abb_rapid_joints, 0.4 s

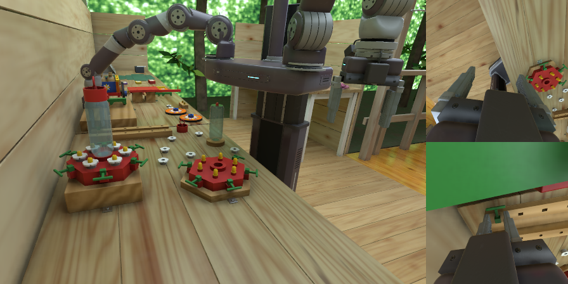R joints 44 76 22 35 5 49 66, 448 -539 50, 3 7 -100, -92 40 1, 30. L joints 53 18 9 130 1 22 -19, 236 422 267, 1 1 -100, 57 -82 0, 94. Torso joints 827. Base. Camera 819 589 405, -64 -67 -37, -73 68 4
T_ROB_R: MoveAbsJ [43.8,76.1,21.8,35.0,5.3,49.0,66.3], vmax, fine, tool0;
T_ROB_R: g_MoveTo 29.7;
T_ROB_L: MoveAbsJ [53.5,17.9,9.4,129.7,0.7,22.4,-19.3], vmax, fine, tool0;
T_ROB_L: g_MoveTo 94.0;
Set_torso [826.6];
Set_base [0.0,0.0,0.0];

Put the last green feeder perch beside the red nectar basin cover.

T_ROB_R: MoveAbsJ [43.7,78.1,21.2,33.9,5.2,48.4,66.5], vmax, fine, tool0;
Set_base [-0.2,0.1,0.0];
